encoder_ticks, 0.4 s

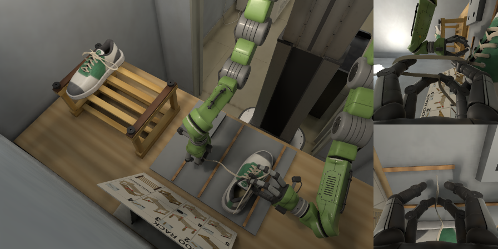R joints -4 13 21 78 60 -147 -116, 540 -163 61, 0 2 -100, -100 2 0, 33, tips 18 -25 147, 18 25 147, -18 7 146, -18 -7 146. L joints 12 19 25 29 143 -133 -60, 547 50 172, -2 -99 15, 5 -15 -99, 68, tips 19 37 146, 18 -47 147, -18 1 139, -18 11 144. Torso joints 749. Base. Camera 880 50 1024, -39 -30 -87, -55 84 -4
2007,2196,2286,2941,2734,380,730,33,18,-25,147,18,25,147,-18,7,146,-18,-7,146,2185,2270,2329,2374,3679,537,1364,68,19,37,146,18,-47,147,-18,1,139,-18,11,144,749,0,0,2048

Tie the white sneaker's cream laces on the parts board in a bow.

1992,2195,2285,2945,2703,373,737,34,18,-25,147,18,25,147,-18,6,146,-18,-7,146,2186,2270,2329,2374,3679,537,1364,69,19,37,146,18,-47,146,-18,3,137,-18,6,143,749,0,0,2048
